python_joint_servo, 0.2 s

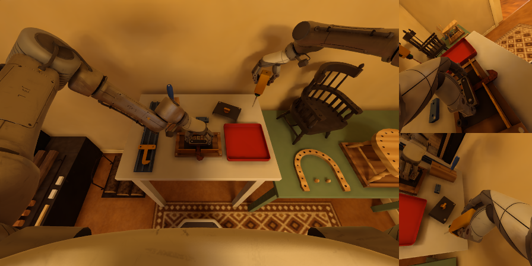R joints 80 63 -86 81 121 -45 -44, 739 -291 223, 3 -2 -100, 43 90 0, 36, tips 14 23 134, 24 75 135, 7 75 135, -11 75 131. L joints 85 37 -127 101 21 2 53, 526 5 42, 0 -2 -100, 1 100 -2, 84, tips 10 0 134, 26 -100 136, 7 -101 135, -11 -44 67. Torso joints 845. Base. Head 0 55. Camera 130 -1 682, 57 0 -82, 0 -100 0
right.servo_j([1.399, 1.095, -1.493, 1.413, 2.116, -0.790, -0.766])
right.gripper.move(0.036)
right.move_thumb(0.014, 0.023, 0.134)
right.move_index(0.024, 0.075, 0.135)
right.move_middle(0.007, 0.075, 0.135)
right.move_ring(-0.011, 0.075, 0.131)
left.servo_j([1.484, 0.642, -2.208, 1.764, 0.360, 0.038, 0.932])
left.gripper.move(0.084)
left.move_thumb(0.010, 0.000, 0.134)
left.move_index(0.026, -0.100, 0.136)
left.move_middle(0.007, -0.101, 0.135)
left.move_ring(-0.011, -0.044, 0.067)
torso.move(0.845)
base.move(0.000, 0.000, 0.000)
head.move(0.000, 0.959)

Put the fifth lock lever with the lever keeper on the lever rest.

right.servo_j([1.400, 1.097, -1.493, 1.415, 2.115, -0.790, -0.764])
right.gripper.move(0.021)
right.move_thumb(0.018, 0.063, 0.119)
right.move_index(0.022, 0.053, 0.128)
right.move_middle(0.007, 0.063, 0.131)
right.move_ring(-0.011, 0.070, 0.130)
left.servo_j([1.483, 0.641, -2.207, 1.765, 0.360, 0.038, 0.931])
left.gripper.move(0.069)
left.move_thumb(0.010, -0.010, 0.135)
left.move_index(0.025, -0.097, 0.136)
left.move_middle(0.007, -0.097, 0.135)
left.move_ring(-0.011, -0.044, 0.064)
